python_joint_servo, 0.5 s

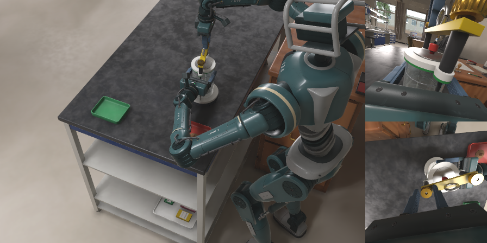R joints 103 6 -89 65 -79 98 -147, 517 6 255, -1 -1 -100, -46 89 -1, 34. L joints 49 50 -74 99 0 26 -120, 490 52 149, 32 -95 2, -95 -32 0, 89. Torso joints 396. Base. Camera -422 1081 1415, 47 -46 -76, -72 -69 -3
right.servo_j([1.796, 0.097, -1.558, 1.130, -1.380, 1.710, -2.570])
right.gripper.move(0.034)
left.servo_j([0.857, 0.873, -1.290, 1.726, -0.007, 0.459, -2.088])
left.gripper.move(0.089)
torso.move(0.396)
base.move(0.000, 0.000, 0.000)

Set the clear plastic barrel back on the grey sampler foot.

right.servo_j([1.794, 0.094, -1.556, 1.126, -1.384, 1.709, -2.614])
right.gripper.move(0.016)
left.servo_j([0.860, 0.874, -1.295, 1.725, -0.009, 0.457, -2.083])
left.gripper.move(0.080)
